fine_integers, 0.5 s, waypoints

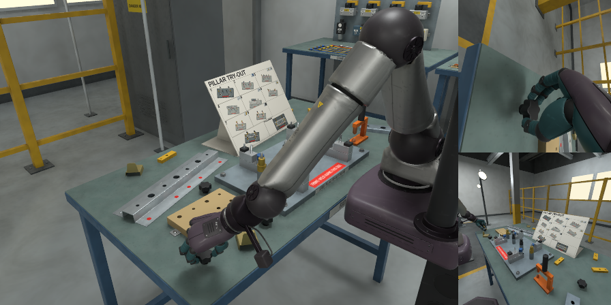R 310 471 21, 43 -24 -87, 50 87 0, 30, tips 15 23 124, 23 67 125, 6 68 125, -10 43 56, -22 42 51. Base. Camera -188 854 591, 65 -62 -45, -70 -71 -4
30996,47134,2122,6811,25480,-1759,2959,1531,2316,12392,2323,6715,12474,553,6834,12524,-987,4269,5564,-2181,4219,5080,0,0,0

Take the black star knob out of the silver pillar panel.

30911,46979,1439,7008,26240,-1544,1456,1692,4141,11903,2213,5939,12265,551,5915,12212,-1004,4251,5578,-2112,4134,5159,-49,22,1
